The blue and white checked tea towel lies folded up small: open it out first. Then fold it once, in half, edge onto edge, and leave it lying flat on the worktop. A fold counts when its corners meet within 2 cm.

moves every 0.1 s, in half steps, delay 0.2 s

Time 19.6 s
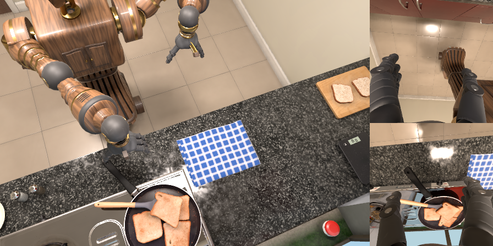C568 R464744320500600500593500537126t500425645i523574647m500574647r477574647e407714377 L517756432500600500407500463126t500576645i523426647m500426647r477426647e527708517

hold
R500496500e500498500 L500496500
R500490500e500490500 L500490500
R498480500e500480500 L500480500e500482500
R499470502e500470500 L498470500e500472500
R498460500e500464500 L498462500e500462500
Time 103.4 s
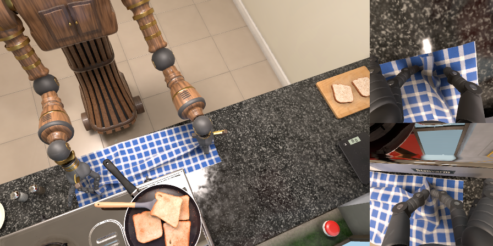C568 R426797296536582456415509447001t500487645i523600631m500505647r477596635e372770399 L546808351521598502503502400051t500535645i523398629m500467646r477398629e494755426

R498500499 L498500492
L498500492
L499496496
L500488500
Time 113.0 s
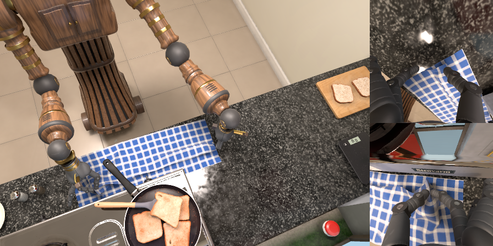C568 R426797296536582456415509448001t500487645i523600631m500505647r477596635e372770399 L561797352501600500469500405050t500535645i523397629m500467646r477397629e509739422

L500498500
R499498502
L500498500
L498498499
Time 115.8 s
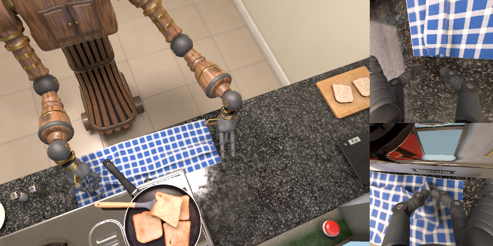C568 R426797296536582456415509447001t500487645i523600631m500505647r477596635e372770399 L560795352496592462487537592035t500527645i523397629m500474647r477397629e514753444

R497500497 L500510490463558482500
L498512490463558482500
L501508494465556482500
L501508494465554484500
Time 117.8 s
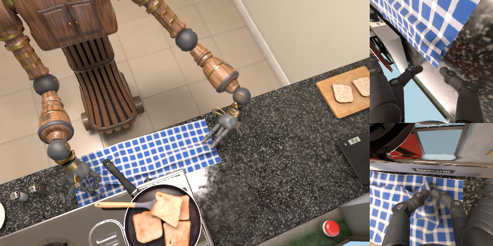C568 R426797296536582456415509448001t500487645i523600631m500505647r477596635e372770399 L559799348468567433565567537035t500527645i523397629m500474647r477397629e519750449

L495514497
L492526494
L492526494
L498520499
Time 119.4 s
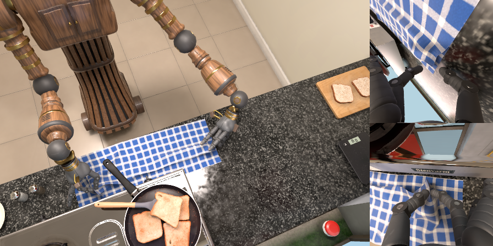C568 R425797296536582456415509448001t500487645i523600631m500505647r477596635e372770399 L558805347468567433565567536033t500525644i523397629m500474647r477397629e517750446

L490498494
L484500494t500505501
L480502493
L480504493
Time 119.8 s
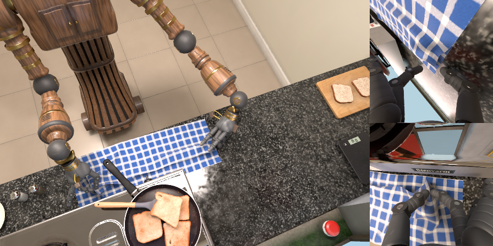C568 R425797296536582456415509448001t500487645i523600631m500505647r477596635e372770399 L557804346469567433565567537036t500528645i523397629m500474647r477397629e517752447

L484504494
L489502497t500503500
L489500497
L489498497t500502500
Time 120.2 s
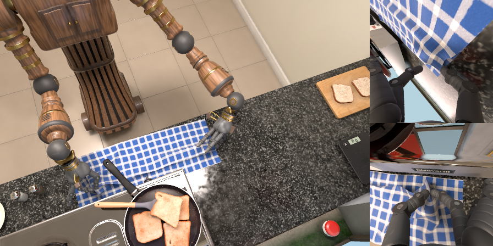C568 R425797296536582456415509448001t500487645i523600631m500505647r477596635e372770399 L554804345469567433565567537037t500529645i523397629m500474647r477397629e515753447

L489494497
L491492496t500501500
L495492497t500498500
L498496500t500497500
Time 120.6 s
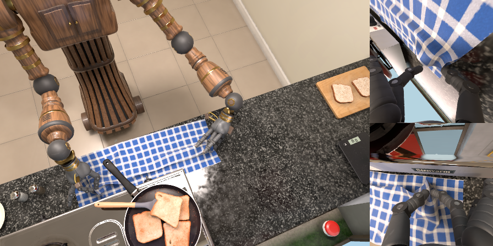C568 R426797296536582456415509448001t500487645i523600631m500505647r477596635e372770399 L551804344468567433565567537038t500530645i523397629m500474647r477397629e514754448

hold
hold
R499498502
L500498500
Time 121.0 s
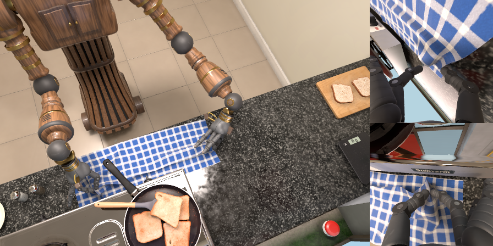C568 R425797296536582456415509448001t500487645i523600631m500505647r477596635e372770399 L551803343468567433565567536036t500528645i523397629m500474647r477397629e514754448

R502500500 L502498501
hold
L502498501
R500498502
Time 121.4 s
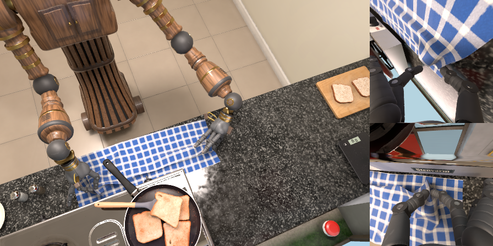C568 R425797296536582456415509447001t500487645i523600631m500505647r477596635e372770399 L551803344468567433565567537035t500528645i523397629m500474647r477397629e514754448

hold
hold
R498500500 L498500499
hold
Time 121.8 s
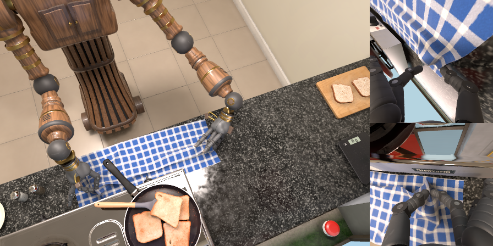C568 R426797296536582456415509447001t500487645i523600631m500505647r477596635e373770399 L551803344468567433565567537035t500528645i523397629m500474647r477397629e515754448

L498496500
L498490500
L498486500
L498484500
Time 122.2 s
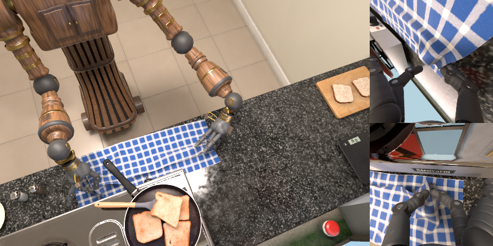C568 R426797296536582456415509448001t500487645i523600631m500505647r477596635e372770399 L551802344468567433565567536035t500528645i523397629m500474647r477397629e514754448

L498484500
R499496502 L496482501
L496484499
R497500497 L493486496
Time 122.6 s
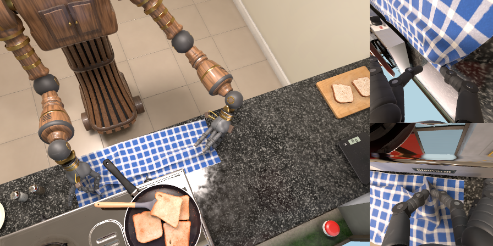C568 R426797297536582456415509447001t500487645i523600631m500505647r477596635e372770399 L551799344468567433565567537035t500528645i523397629m500474647r477397629e515754449

L492492494
L495496497
hold
hold
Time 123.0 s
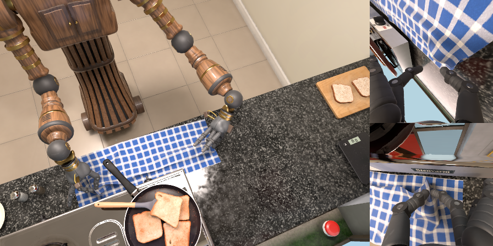C568 R425797296536582456415509448001t500487645i523600631m500505647r477596635e372770399 L549797343468567433565567537035t500528645i523397629m500474647r477397629e515755450

hold
R502500501 L503500503
L501500504502498500500t500504500m500496500
L500500502510488498500t500509500m500491500
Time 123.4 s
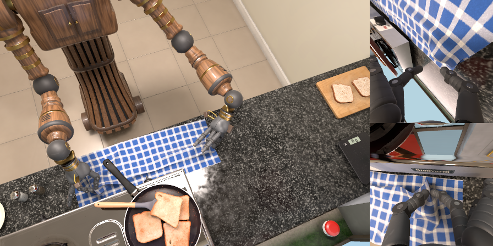C568 R425797296536582456415509448001t500487645i523600631m500505647r477596635e372770399 L550797343468567433565567536035t500528645i523397629m500474647r477397629e515755449

L498498499518478498500m500491500
L498496499522474497500
R498498500 L498496499523472494500
L498496499523472494500
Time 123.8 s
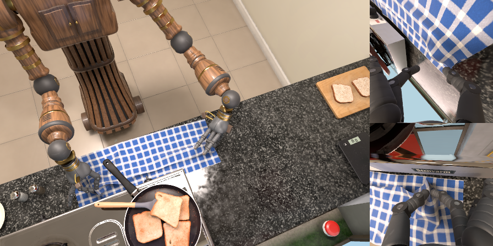C568 R426797296536582456415509448001t500487645i523600631m500505647r477596635e372770399 L550797343476574437561562550049t500534645i523397629m500467647r477397629e514756450

R502498500 L502498500523472494500
L504498499522470497500
L501498498522470497500
L498496499523472494500
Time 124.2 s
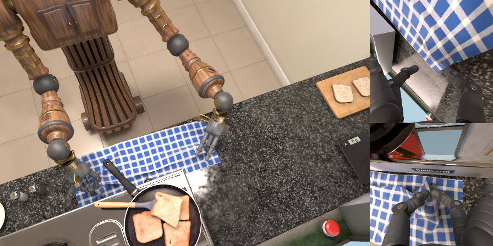C568 R426797296536582456415509448001t500487645i523600631m500505647r477596635e372770399 L550797343494586449547548574053t500536645i523397629m500465647r477397629e509758446

L498496499523474494500
L499498496521472495500
R500500500 L499500496524472496500
L500500498524472496500
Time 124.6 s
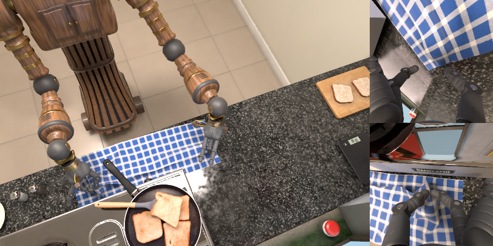C568 R425797296536582456415509448001t500487645i523600631m500505647r477596635e372770399 L551796343505592462534534588053t500536645i523397629m500465647r477397629e505757440

L498498499521472495500
L495502495516470496500
L494508491511468495500
L493514489509466496500
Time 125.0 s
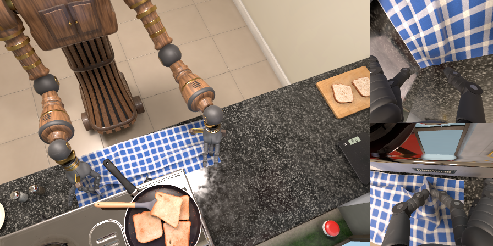C568 R426797297536582456415509447001t500487645i523600631m500505647r477596635e373770399 L551797343515597480513519597053t500536645i523397629m500465647r477397629e501754430

R500500500 L493514489507464496500
L494518493505466497500
L495524495506472499500
L498530499506482499500
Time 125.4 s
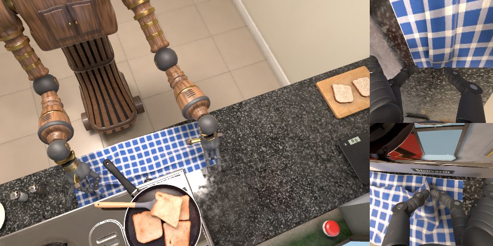C568 R425797296536582456415509448001t500487645i523600631m500505647r477596635e372770399 L550800341521597491487512598053t500536645i523397629m500465647r477397629e497750423

L498530499
L500520502
L502506501500500500500
hold
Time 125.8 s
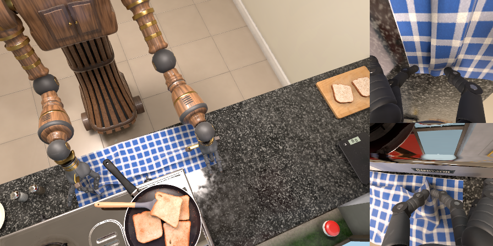C568 R425797296536582456415509448001t500487645i523600631m500505647r477596635e372770399 L549807340523597496477509597053t500536645i523397629m500465647r477397629e495747418

hold
hold
R500498500
R502498500
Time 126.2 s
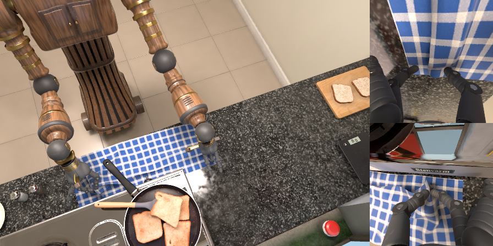C568 R425797296536582456415509448001t500487645i523600631m500505647r477596635e372770399 L549807340523597496477509597053t500536645i523397629m500465647r477397629e495747418

L500500502
R502500500
hold
L500498500
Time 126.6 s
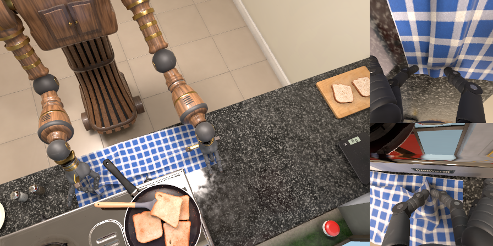C568 R425797296536582456415509447001t500487645i523600631m500505647r477596635e372770399 L549807340523597496476509597053t500536645i523397629m500465647r477397629e495747418

L500500500502500501500t500495500m500505500
L499500502505500503500
L497502503509500502500t500494500m500505500
L499502502511500501500t500494500m500505500
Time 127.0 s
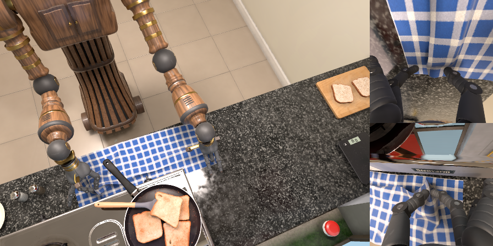C568 R426797296536582456415509447001t500487645i523600631m500505647r477596635e372770399 L549807341522598498476508597050t500535645i523397629m500467647r477397629e496746418

L499502502511500501500t500494500m500505500
L497500505t500494500m500505500
L498498509t500494500m500505500
L498498509t500494500m500505500
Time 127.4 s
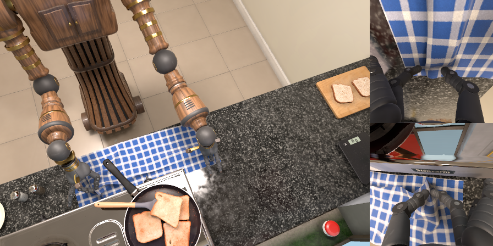C568 R426797296536582456415509447001t500487645i523600631m500505647r477596635e372770399 L549808341521598505476500597038t500529645i523397629m500473647r477397629e496742414

R498498500 L497498505t500494500m500505500
L497500503t500494500m500505500
L497500503t500494500m500505500
L498498507t500494500m500505500
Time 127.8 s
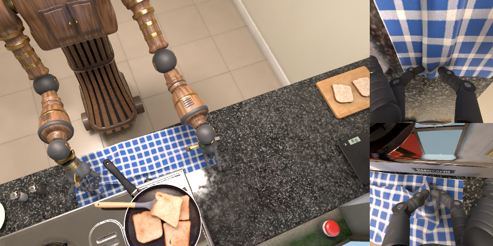C568 R425797296536582456415509448001t500487645i523600631m500505647r477596635e372770399 L548807343521598505476500597025t500521645i523397629m500479647r477397629e496744416

L500498508t500494500m500505500
L500500508t500494500m500505500
R500500500 L499500506t500495500m500505500
L500500508m500505500
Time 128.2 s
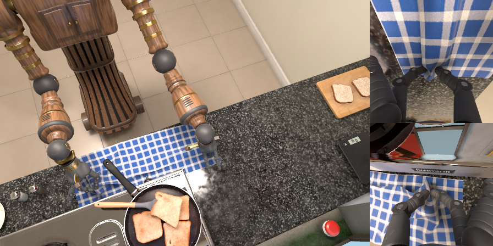C568 R425797296536582456415509448001t500487645i523600631m500505647r477596635e372770399 L548807344521598505476501597015t500516645i523397629m500484647r477397629e495745417

L500498508t500498499m500502499
L498498507t500492497i500502502m500511496r500503503
L498500507t500486494i500505505m500519491r500506505
Li500508506r500506505
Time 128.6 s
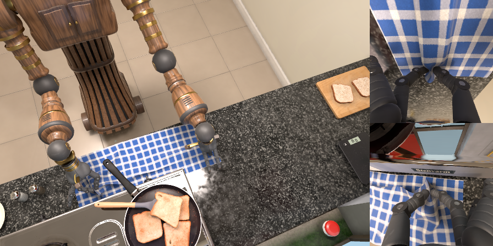C568 R426797296536582456415509448001t500487645i523600631m500505647r477596635e372770399 L548807345521598505476500597006t500512645i523397629m500488646r477397629e495747418

L499496504i500507506m500514493r500506505
R502498501 L500496502t500491496i500506505m500512494r500506505
R502498501 L502498501498500500500t500493497i500507505m500511496r500506505
R501496504 L501494504496500499500m500509496r500507505
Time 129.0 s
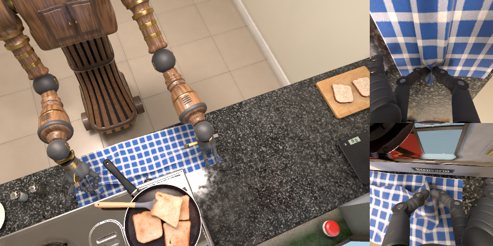C568 R425797297536582456415509448001t500487645i523600631m500505647r477596635e372770399 L547807346521598505476500597000t500509644i523405635m500491645r477404635e495748419

R498494507 L498486507494500499500t500494498m500509497
R494492510 L496480509491500498500i500505503m500508497
R493490514 L495474514487500497500t500495498i500505503m500507497r500503502
R492486518 L493468520483500496500i500505503m500507497r500503502
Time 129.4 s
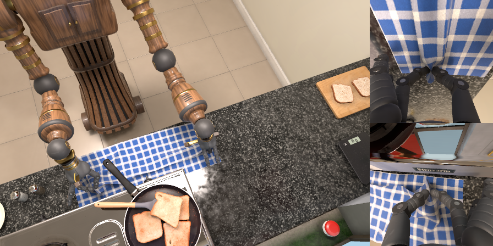C568 R425796297536582456415509447001t500487645i523600631m500505647r477596635e372770399 L548805347521598501476504597000t500509644i523411640m500491645r477411640e495751422

R491484521 L493462529480500495500t500496498m500505498r500502501
R489482521 L490458533478500495500t500497499i500501500m500504499r500499499
R489482521 L487460532478500495500i500498499r500497498
R490488517 L488466526483500496500i500497498m500503499r500498498
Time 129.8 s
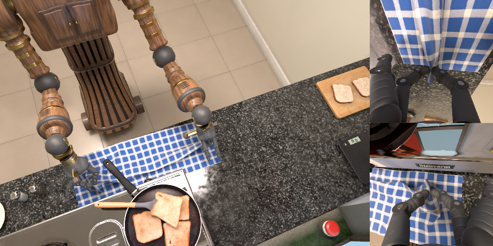C568 R424793302536582456415509447001t500487645i523600631m500505647r477596635e372772403 L546796353525596485477521595000t500509644i523416643m500491646r477413641e495762436

R494492510 L490474519487500497500i500496497r500499499
R497496505 L495486512t500498499i500496497m500502499r500498498
R499498502 Li500494496m500501500r500496498
Lt500499500i500493496r500495497
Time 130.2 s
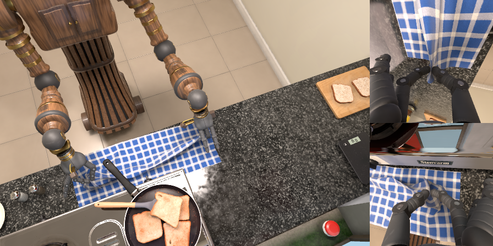C568 R422791304536582456415509448001t500487645i523600631m500505647r477596635e371773405 L544791357528593476478531592001t500509645i523413641m500491646r477412640e495766445

Li500494496m500501500r500495497
R502500501 Li500495496m500501500r500494495
Li500496497
Li500496497r500494495
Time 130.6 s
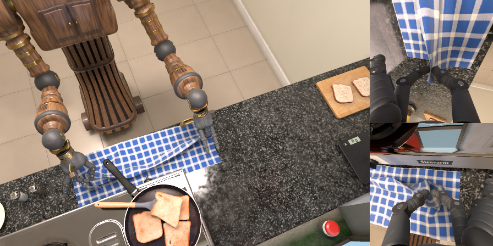C568 R422791304536582456415509448001t500487645i523600631m500505647r477596635e371773405 L544791357527593476477531592001t500509645i523406636m500490646r477407637e496766445

hold
Li500498498r500495496
hold
R496498507500498498500 L499496506494500499500i500498498m500501500
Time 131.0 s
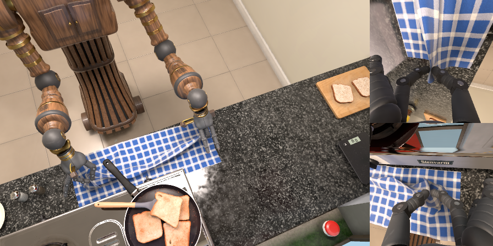C568 R422791304536582456415509448001t500487645i523600631m500505647r477596635e372773405 L544791357527593476477531592001t500509645i523402633m500490646r477402634e496766445

R490494519497498497500 L497488519485500498500r500498498
R487488530495498495500 L493482531479498497500
R488486536492496494500 L492482535475496498500
R486490534492496492500 L495484536472496496500i500499500r500498498
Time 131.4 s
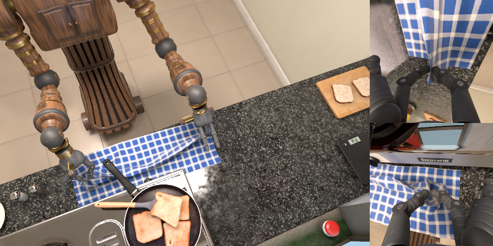C568 R420790307538581455416510447001t500487645i523600631m500505647r477596635e370774407 L543789359528591469478537590001t500509645i523400631m500490647r477400632e497767450

R486492534492496492500 L495486536470498497500
R485492532494496493500 L492490533472498496500
R485492532495496495500 L491494531474498496500
R486492526495498495500 L492496525481500497500
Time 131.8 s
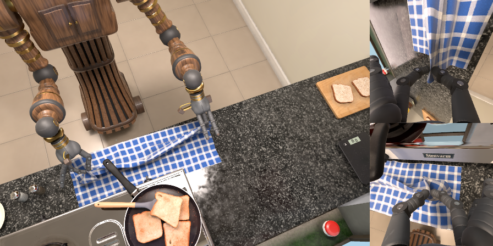C568 R417788315544575452418512443001t500487645i523600631m500505647r477596635e365778418 L541786367532580450477558578001t500509645i523399631m500490647r477402633e502769474

R490494517 L494498516487500499500i500499499
R494498508500500498500 L496500507492500500500
hold
Li500501500
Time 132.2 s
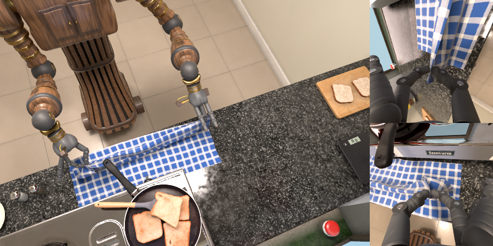C568 R415786319547573450419512442001t500487645i523600631m500505647r477596635e362779422 L540785371533574442477566571001t500509645i523399631m500490647r477402633e504768484

Li500501500
hold
L500498502
R500498502 Li500499500
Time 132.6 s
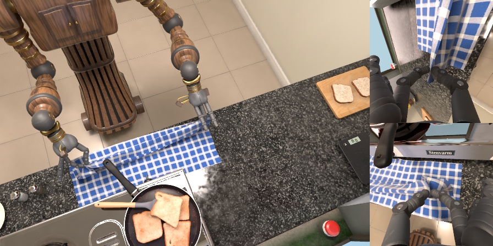C568 R416787319547573450419512442001t500487645i523600631m500505647r477596635e362779422 L540785371533574441477567571001t500509645i523400631m500490647r477402633e504768486

R500500500 Li500499500
L500500498
hold
R498498500
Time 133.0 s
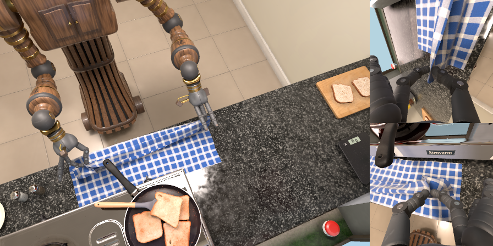C568 R415787319547573450419512442001t500487645i523600631m500505647r477596635e362779422 L540785371533574441478567571001t500509645i523398630m500490647r477402633e504768486

hold
hold
R502500501
hold
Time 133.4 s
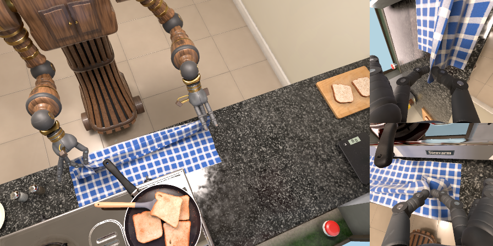C568 R415786319547573450419512442001t500487645i523600631m500505647r477596635e361779422 L540785371533574441478567571001t500509645i523399630m500490647r477402633e504768486

hold
L498498500
L497498503
R500498500 L500498502
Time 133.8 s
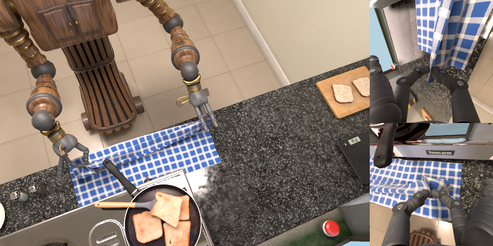C568 R415787319547573450419512442001t500487645i523600631m500505647r477596635e362779422 L540785371533574441478567571001t500509645i523399630m500490647r477402633e504768486

R501500498
hold
R502500500
hold
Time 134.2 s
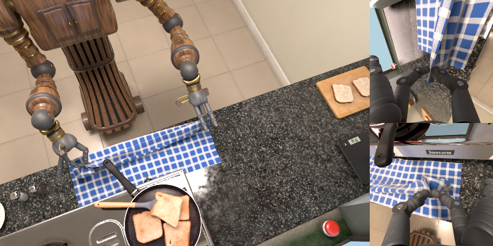C568 R415787319547573450419512442001t500487645i523600631m500505647r477596635e362779422 L540785371533574441478567571001t500509645i523399630m500490647r477402633e504768486

L499498502
hold
hold
hold
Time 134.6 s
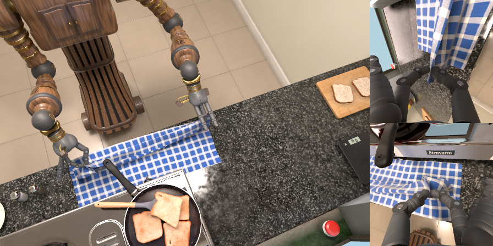C568 R415787319547573450419512442001t500487645i523600631m500505647r477596635e362779422 L540785371533574441478567571001t500509645i523399630m500490647r477402633e504768486

R499496502 L498498500
L498498500
R498500499
L500500498
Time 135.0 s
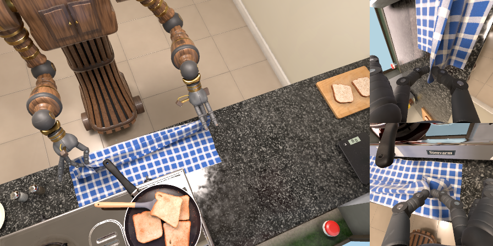C568 R416786320547573450419512442001t500487645i523600631m500505647r477596635e362779422 L540785372533573441478567571001t500509645i523399630m500490647r477402633e504768486

hold
hold
R499498502
hold
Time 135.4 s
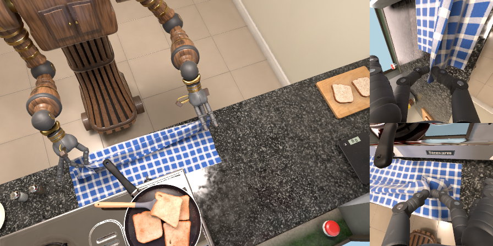C568 R415787319547573450419512442001t500487645i523600631m500505647r477596635e362779422 L540785371533574441478567571001t500509645i523399630m500490647r477402633e504768486

R502500500
R502500500
hold
hold
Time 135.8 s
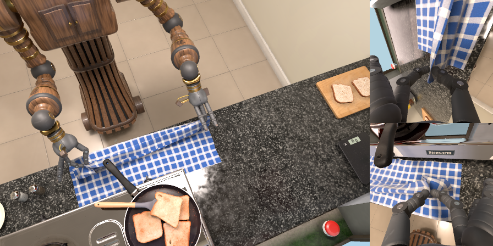C568 R415787319547573450419512442001t500487645i523600631m500505647r477596635e362779422 L540785371533574441478567571001t500509645i523399630m500490647r477402633e504768486

hold
L500500500
R501504498 L505508486498500499500
R505512495 L512524464495500497500
R504518493502500501500 L515540451494500499500
